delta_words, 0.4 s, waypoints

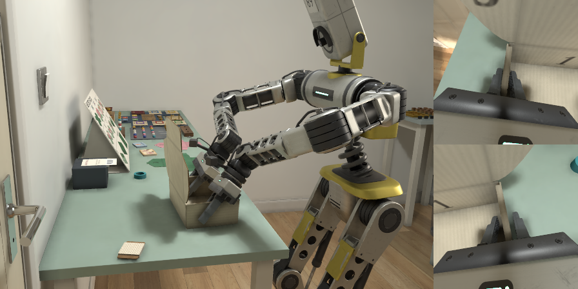R -85 471 1260, -64 77 -6, -28 -16 95, 31. L -27 468 1044, -59 75 -30, -25 18 95, 17. Base. Camera 497, 1 25 97, 100 -3 0

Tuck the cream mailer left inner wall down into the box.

R left 3 down 13 cw 1 tipleft 1 L left 2 down 22 near 2 tipnear 1 ccw 1 tipright 1 open 14 B500500500
